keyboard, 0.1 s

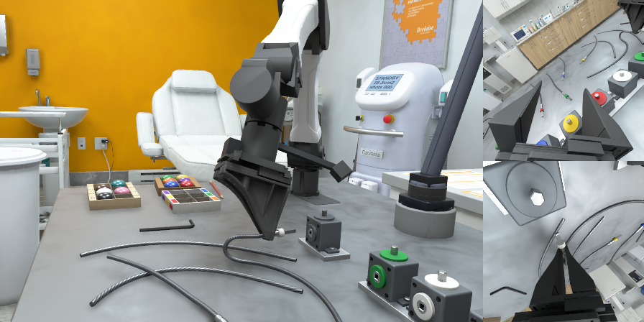R 46 191 559, -20 89 -40, 29 -34 -89, 8. L 228 119 270, -98 19 10, 20 62 76, 75. Camera 230, 1 16 99, 100 -3 0

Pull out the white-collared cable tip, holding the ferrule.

R> x8
